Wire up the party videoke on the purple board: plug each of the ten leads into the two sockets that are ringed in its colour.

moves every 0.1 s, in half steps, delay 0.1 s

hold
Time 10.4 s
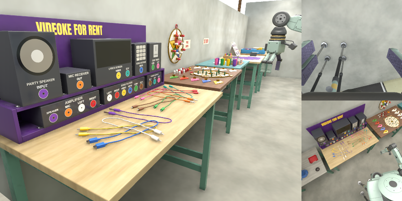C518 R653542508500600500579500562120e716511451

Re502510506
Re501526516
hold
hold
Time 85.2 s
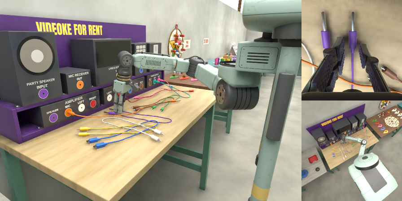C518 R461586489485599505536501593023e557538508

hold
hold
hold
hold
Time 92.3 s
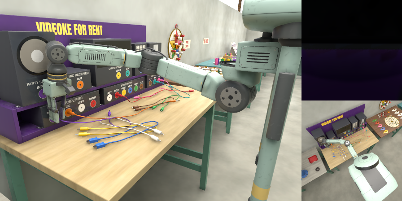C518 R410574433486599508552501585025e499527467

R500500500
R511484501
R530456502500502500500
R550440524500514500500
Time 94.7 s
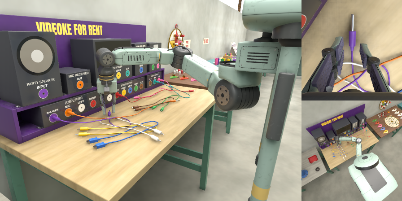C518 R451585475497599516599500517030e536526499

R500516500
R500504500
hold
hold
R500502500499498498470
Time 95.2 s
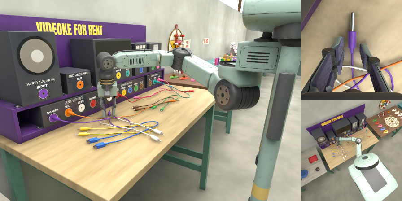C518 R451586475497599515599501517030e536527499

hold
R500502500500500500500
hold
hold
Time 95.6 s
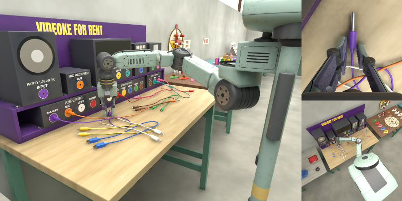C518 R451587474497599515599501517014e536527499

hold
hold
hold
R505484509
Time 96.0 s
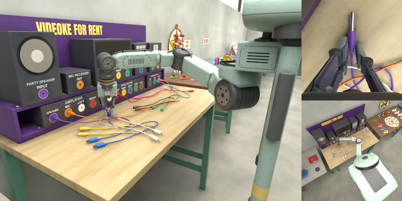C518 R451587475497599515599500517013e536527499

R512456524
R524428530
R537410524e541454503
R545406508502498499500e543448499
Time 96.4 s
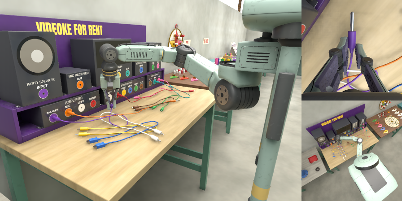C518 R456573480497599515599501517013e542521500

R546406491502494499500e537452495
R542408469499490498500e526456491
R530414448499484498500e509458485
R510430427500478497500e485464479
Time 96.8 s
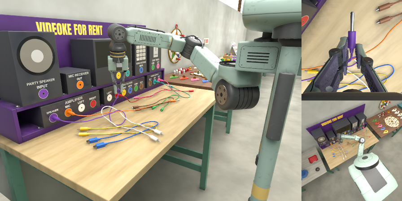C518 R464554474495599515597501524013e548511499

R494444410502476499500e465470472
R479460401500476500500e448476468
R469472401499474498500e441482465
R462480399499472498500e433486459
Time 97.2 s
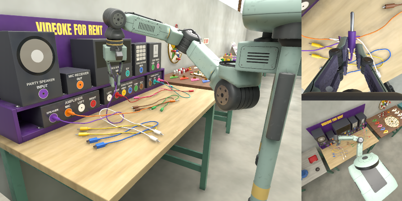C518 R460544454494599514591500542013e538505492

R459488402500474500500e433490456
R456494402500474503500e434494453
R455498403498474501500e434498450
R451502401498474501500e432500445
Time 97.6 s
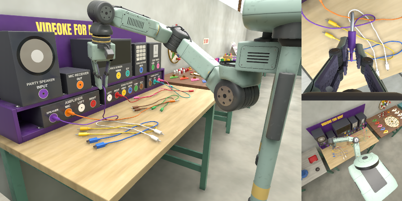C518 R451542432491599513581500559013e523504481

R449504405498476501500e434502440
R448506408500476503500
R444508406500476503500
R441512411500476500500
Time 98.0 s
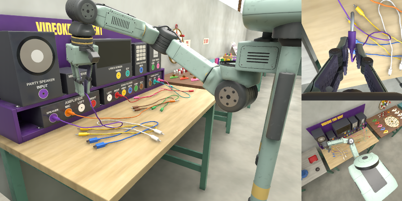C518 R441543415489599511570500571013e512504471

R436516415500476500500e443514423
R432516447500476503500e458514439
R428514497500478503500e472520466
R435514547498484501500e489522499
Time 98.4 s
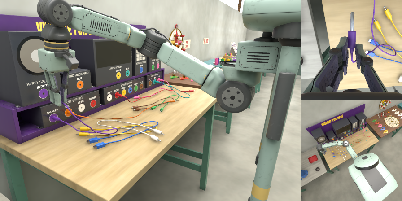C518 R427546400487599509557499582013e500508455

R456508585e507514528
R472502595500498503500e517508540
R481500582
R489502556
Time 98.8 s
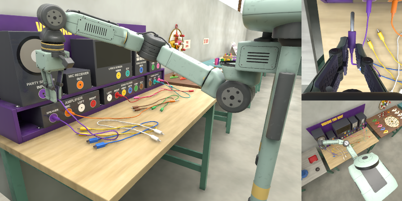C518 R418548418486599508552501585013e501511459

R495502525
R499500506
hold
hold
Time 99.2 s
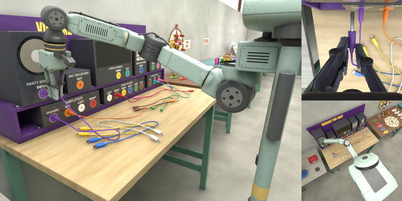C518 R418548421486599508552500585013e501512461

R491500508
R480502514500498500500
R479502512
R483502508500498500500
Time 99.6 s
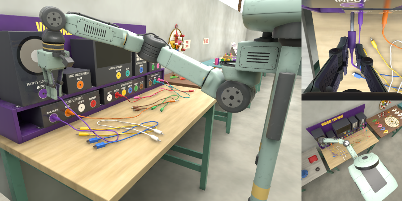C518 R415548423486599508552500586013e500512460

R489500506
R492500506
R494500505
R495500504
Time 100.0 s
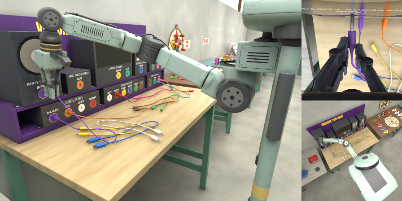C518 R413548425486599508551500586013e499513458

hold
hold
hold
R489500506
R479500515
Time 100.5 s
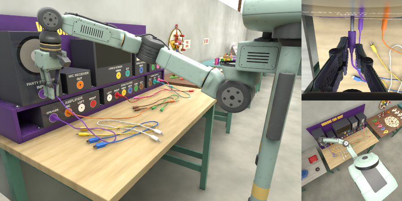C518 R412548425486599508551500586013e499513458

R471500518501500502500
R468500521503502503500
R471500518504502505500
R477500516503500507500
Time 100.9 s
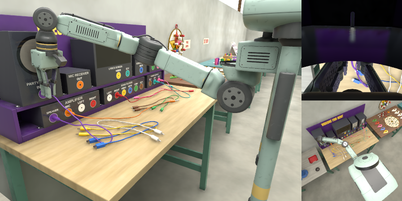C518 R407548428487599508551500586013e496515452

hold
hold
R494500505501502504500e507490505
R503500500500502503500
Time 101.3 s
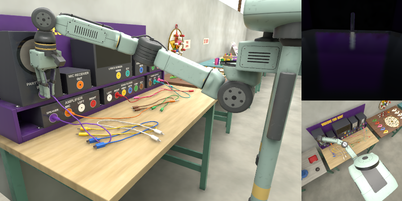C518 R407548428487599508550500586013e496515453

hold
R503498500
hold
hold
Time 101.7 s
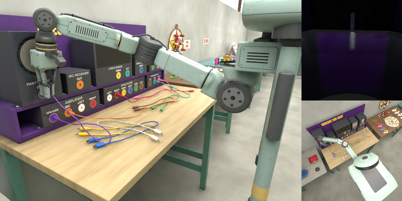C518 R407548428486599508551501586013e497514454

R503498500502502499525
hold
hold
R501500502500500500500
hold
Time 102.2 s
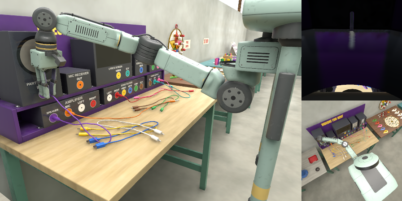C518 R407548428486599508551500586028e497513454

hold
hold
hold
R509486505
R527460517
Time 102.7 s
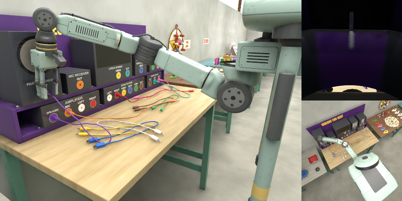C518 R408548428486599508551500586038e497513454

R550446539500504500500
R574456566498514501500e559470579
R589472588499524498500e576474593
R595482595499530498500e584478591
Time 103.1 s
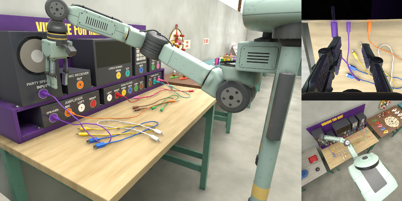C518 R417539436486599509555500584038e505509464

R595488595499534498500e588484583
R594492594499538498500e589488572
R594496594499540498500e590490563
R594498597500542497500e592492557
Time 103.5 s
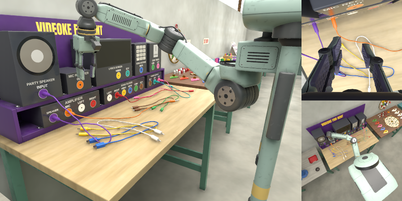C518 R440536459489599512576501565038e529504486

R592500595500542497500e590494548
R594502594499544498500e595496541
R593502592499544498500e593498535
R595502595499546498500e594500530
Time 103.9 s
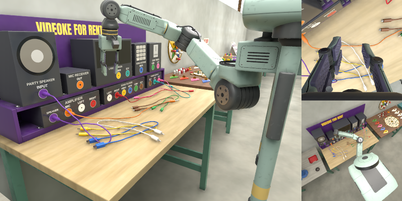C518 R460536479493599515592501538038e549503495

R591504593499544498500e589500521
R592506595500546497500e587502515
R590506592500546497500e583502510
R590508592499546498500e580504507
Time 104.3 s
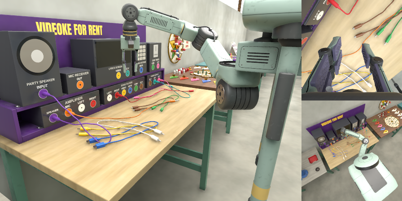C518 R480537499498599516600501506038e568504499

R593510592499546498500e577504502
R591508591502546499500e570506500
R591510593502548499500e566508498
R589512590500546500500e557506495
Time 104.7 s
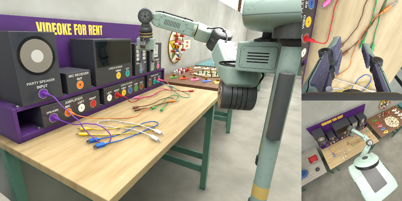C518 R497539516503599515597500475038e581505499

R590514592500546500500e552506494
R590512592502544499500e544512498
R590516592502544499500e535522502
R591520593502544499500e531524503
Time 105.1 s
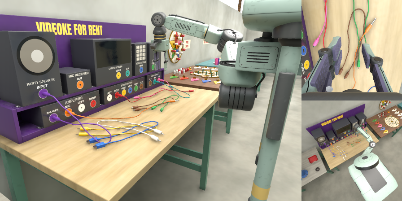C518 R516541536508599513583500444038e593507498

R591520593500544500500e524516501
R589522590500542500500
R591528591502542499500
R591532593502542499500e503518507
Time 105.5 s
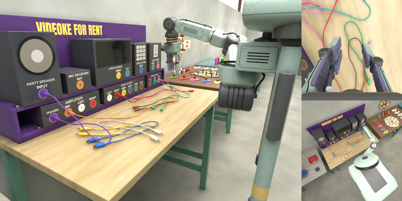C518 R538546558512599508558500418038e599513499

R588538593502540499500e495520509
R586544590502536499500e487524513
R578556581502530499500
R572570576502526499500
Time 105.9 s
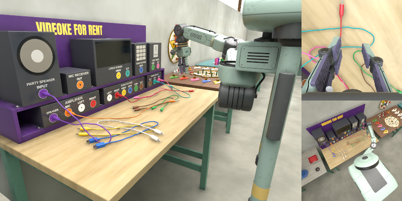C518 R557555577514599504532499405038e597518502

R552576558502516499500
R528570531
R509550514
R501526504
